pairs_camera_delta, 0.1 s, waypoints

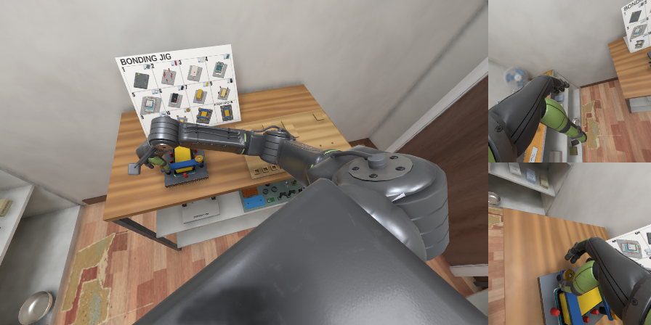R -289 14 601, 0 56 83, -91 -35 23, 43, tips 13 17 124, 24 74 125, 6 74 125, -10 40 66, -21 39 60. L -523 47 95, 0 56 83, 60 67 -45, 96, tips 15 12 123, 21 -106 124, 4 -106 125, -13 -107 122, -28 -104 102. Base. Head -37 56. Camera 582, 0 -56 -83

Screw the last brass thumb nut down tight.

R: position x=+15 y=-3 z=+4 rotation rx=-0.3 ry=-0.3 rz=-0.3 grip=-4 thumb thumb_x=+5 thumb_y=+4 thumb_z=+0 index index_x=+0 index_y=-1 index_z=+0 middle middle_x=+0 middle_y=+0 middle_z=+0 ring ring_x=+0 ring_y=+0 ring_z=-1 little little_x=+0 little_y=+0 little_z=+0 | L: position x=+1 y=-1 z=-1 rotation rx=+0.0 ry=-0.1 rz=+0.0 | base forward=+0 left=+0 turn_left=+0.0 | head pan=+0.3 tilt=-0.1
